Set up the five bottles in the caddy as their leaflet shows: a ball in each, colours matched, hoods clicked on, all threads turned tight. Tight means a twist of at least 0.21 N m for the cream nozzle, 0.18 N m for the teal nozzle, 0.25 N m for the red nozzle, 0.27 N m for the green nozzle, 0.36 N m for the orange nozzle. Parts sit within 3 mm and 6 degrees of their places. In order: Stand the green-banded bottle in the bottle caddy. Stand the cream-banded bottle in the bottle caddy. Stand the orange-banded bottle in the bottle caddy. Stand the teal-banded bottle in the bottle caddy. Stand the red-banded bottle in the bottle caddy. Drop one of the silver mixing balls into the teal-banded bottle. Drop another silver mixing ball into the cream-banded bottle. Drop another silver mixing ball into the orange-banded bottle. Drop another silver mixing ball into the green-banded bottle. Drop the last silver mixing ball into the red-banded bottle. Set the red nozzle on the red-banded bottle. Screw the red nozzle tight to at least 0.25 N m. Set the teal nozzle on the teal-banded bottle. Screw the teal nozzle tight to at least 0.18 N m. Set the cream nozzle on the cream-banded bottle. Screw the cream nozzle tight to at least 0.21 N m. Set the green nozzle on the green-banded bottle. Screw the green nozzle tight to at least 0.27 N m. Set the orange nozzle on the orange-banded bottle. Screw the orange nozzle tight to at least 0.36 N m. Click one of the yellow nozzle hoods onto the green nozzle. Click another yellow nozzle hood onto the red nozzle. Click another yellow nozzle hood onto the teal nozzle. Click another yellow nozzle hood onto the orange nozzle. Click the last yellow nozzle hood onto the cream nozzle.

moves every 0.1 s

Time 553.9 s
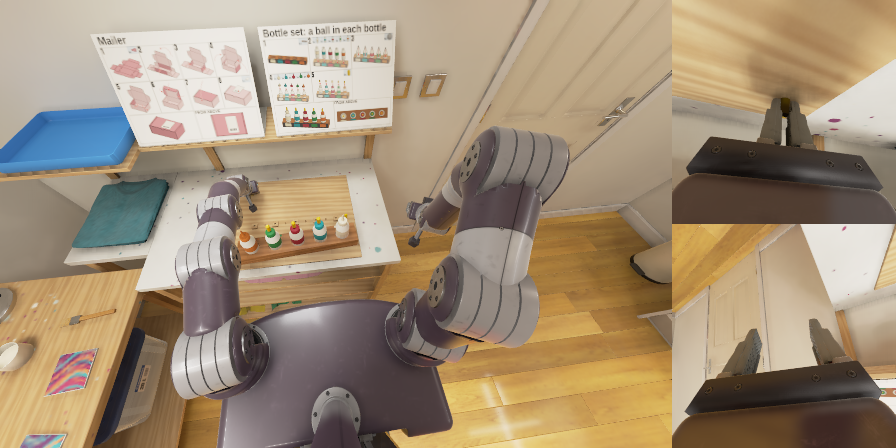C557 R574655366521571568404500529068e555550301 L405697419484582555404500473012e430615330

L501498497
L502490493
L505481486500501500500
L511472473
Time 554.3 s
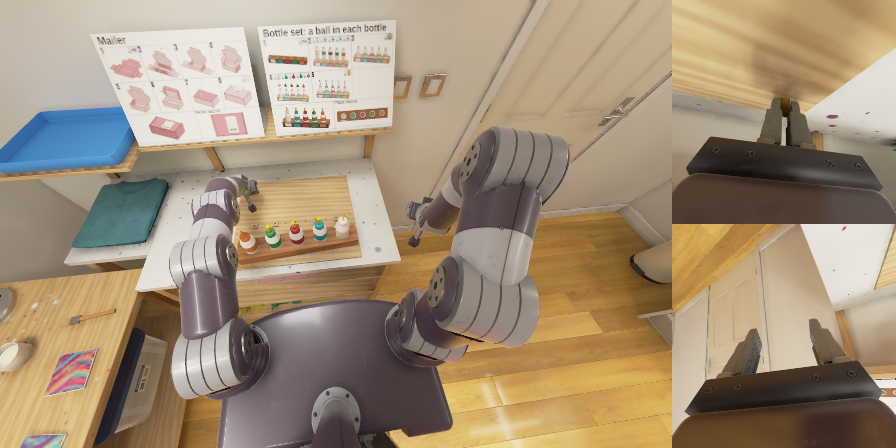C557 R574655366521571568404501529068e555550301 L406693416484582556404500473012e431607329

L516466461
L519463453499501499500
L519465451
L518467451
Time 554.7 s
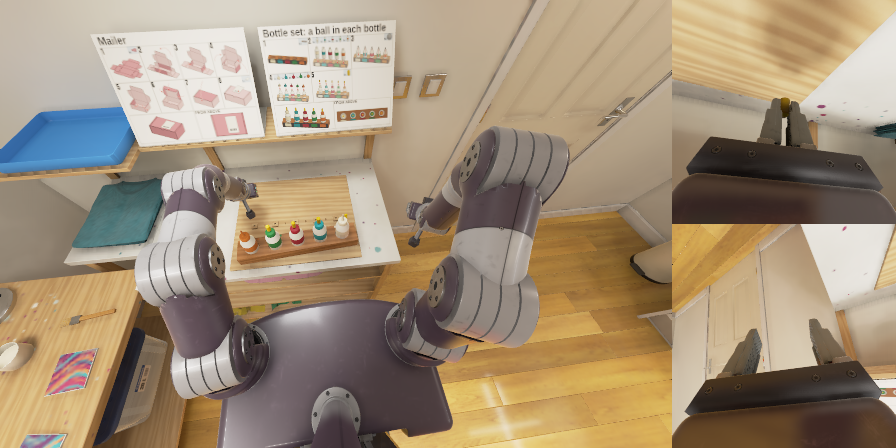C557 R574655366521571568404500529068e555550302 L413678398485581556403500474012e434581319

L518468451499501499500
L516469448
L514470447
L511471445e510465457
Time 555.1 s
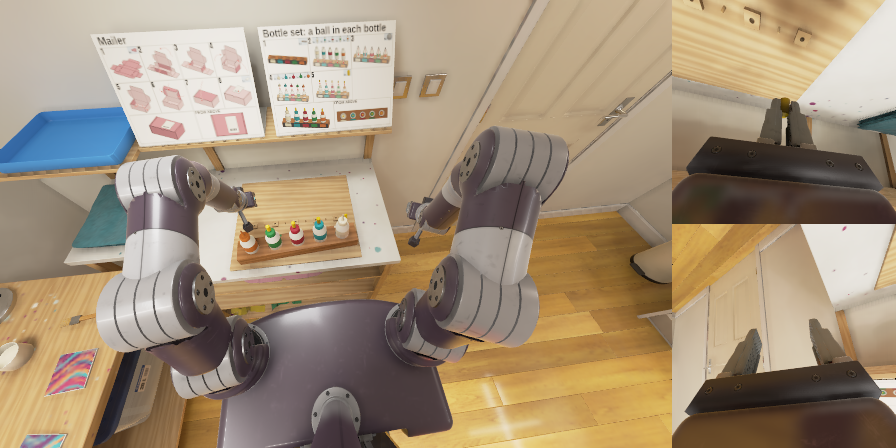C557 R574655366521571568404501529068e555550302 L420664376486581557403501475012e439562303

L507474445499499500500e510470454
Re500500499 L504478444499497500500e508471458
L502482447498496500500
L500490460498497500500
